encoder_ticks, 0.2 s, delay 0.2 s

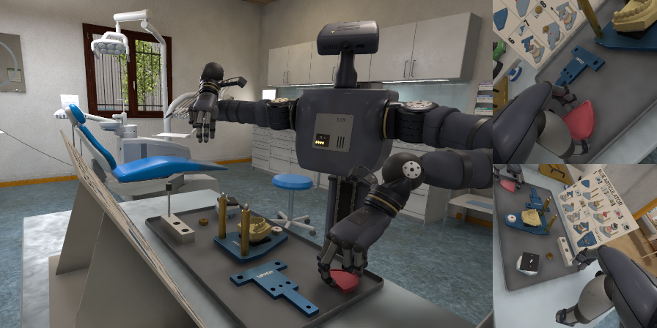R joints 73 86 -43 133 98 -77 20, 389 -280 225, 0 0 -100, 87 50 0, 80, tips 15 -1 124, 24 94 125, 6 94 125, -10 41 66, -21 39 59. L joints 73 64 -84 118 59 -53 34, 508 213 19, 0 0 -100, -89 46 0, 53, tips 15 -10 124, 24 -79 125, 7 -78 125, -10 -41 58, -22 -41 53. Torso joints 653. Camera 1031 389 330, -76 -61 -20, -63 77 3
2878,3026,1554,3559,3160,1174,2271,80,15,-1,124,24,94,125,6,94,125,-10,41,66,-21,39,59,2875,2775,1087,3389,2719,1450,2433,53,15,-10,124,24,-79,125,7,-78,125,-10,-41,58,-22,-41,53,653

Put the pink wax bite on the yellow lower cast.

2878,3027,1554,3559,3160,1174,2270,80,15,-1,124,24,94,125,6,94,125,-10,41,65,-20,38,59,2901,2774,1107,3403,2747,1411,2438,38,16,-18,124,24,-75,125,7,-73,124,-10,-41,57,-22,-42,51,653
